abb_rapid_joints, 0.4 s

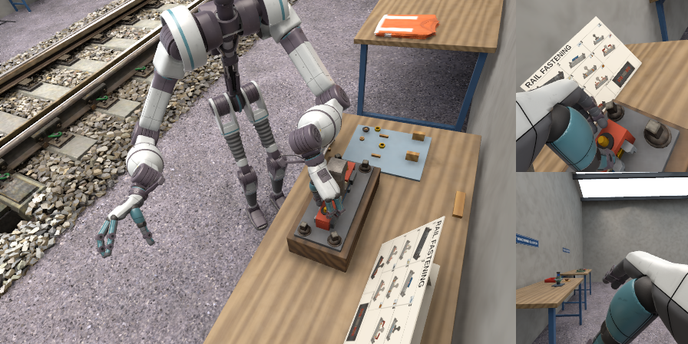R joints 3 35 22 115 -19 -47 90, 613 -670 274, 77 -22 -60, 21 -79 57, 119, tips 21 -14 152, 30 130 154, 6 130 155. L joints 60 11 -45 92 10 -90 49, 782 -43 192, 0 0 -100, -100 -8 0, 40, tips 22 -27 154, 30 -87 155, 6 -87 154. Torso joints 521. Base. Camera 1362 -418 1112, -67 20 -71, 44 88 -17
T_ROB_R: MoveAbsJ [2.7,35.4,22.4,114.9,-18.8,-46.6,89.7], vmax, fine, tool0;
T_ROB_R: g_MoveTo 119.0;
T_ROB_R: Set_thumb [21.4,-13.6,151.9];
T_ROB_R: Set_index [29.9,129.6,153.6];
T_ROB_R: Set_middle [5.8,130.3,154.5];
T_ROB_L: MoveAbsJ [60.0,10.6,-45.4,91.6,9.9,-90.4,48.6], vmax, fine, tool0;
T_ROB_L: g_MoveTo 39.5;
T_ROB_L: Set_thumb [22.2,-27.2,153.7];
T_ROB_L: Set_index [30.4,-86.9,155.0];
T_ROB_L: Set_middle [5.7,-87.3,154.4];
Set_torso [520.7];
Set_base [0.0,0.0,0.0];

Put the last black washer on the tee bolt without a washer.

T_ROB_R: Set_thumb [21.2,-13.5,151.9];
T_ROB_R: Set_index [30.0,129.5,153.6];
T_ROB_R: Set_middle [5.7,130.2,154.5];
T_ROB_L: MoveAbsJ [60.1,10.6,-45.4,91.8,10.0,-90.7,48.5], vmax, fine, tool0;
T_ROB_L: g_MoveTo 42.4;
T_ROB_L: Set_thumb [21.2,-26.5,153.6];
T_ROB_L: Set_index [30.4,-88.5,155.0];
T_ROB_L: Set_middle [5.8,-88.7,154.4];
